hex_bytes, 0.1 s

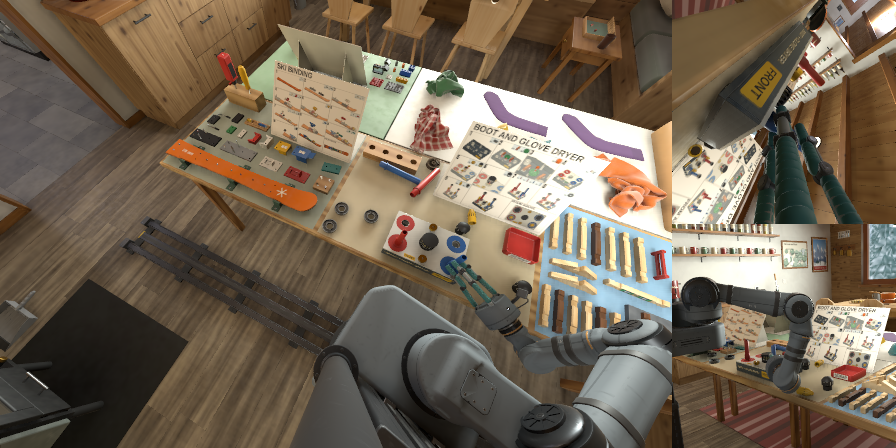R 388 737 207, -52 4 85, -85 -7 -51, 31. Base. Camera 827, 0 90 43, 100 0 0

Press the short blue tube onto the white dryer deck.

80D7FF8017FB7FD80FA3B800800800
